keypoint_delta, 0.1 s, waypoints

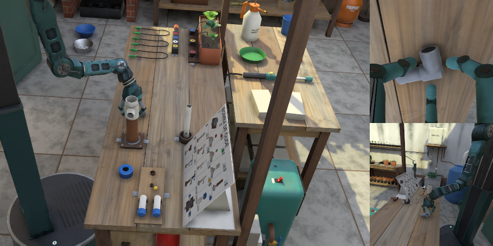R -165 1218 1486, 0 100 0, -88 0 47, 54, tips 0 -35 153, 31 18 152, -31 18 152. Base. Camera 1253, 5 65 76, 100 -7 0

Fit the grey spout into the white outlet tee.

R500512500485500508516500492t500511500i491495500m509495500 B500500500
